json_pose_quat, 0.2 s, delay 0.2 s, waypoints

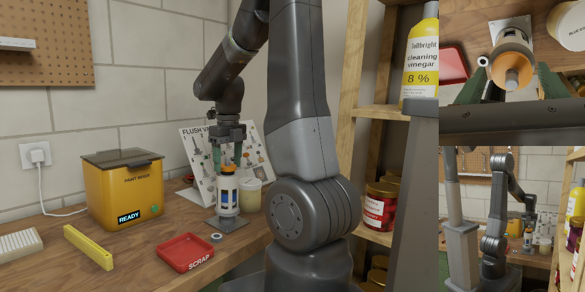R 434 -27 189, 0 0 -100, 27 -96 0, 69. Base. Camera -262 316 417, 89 -40 -21, -41 -91 0
{"arm": {"position": [0.434, -0.027, 0.189], "rotation": [0.001, -0.991, -0.137, 0.000], "gripper": 0.069}, "base": [0.000, 0.000, 0.000]}

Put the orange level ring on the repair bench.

{"arm": {"position": [0.435, -0.027, 0.189], "rotation": [0.002, -0.990, -0.142, 0.000], "gripper": 0.045}}
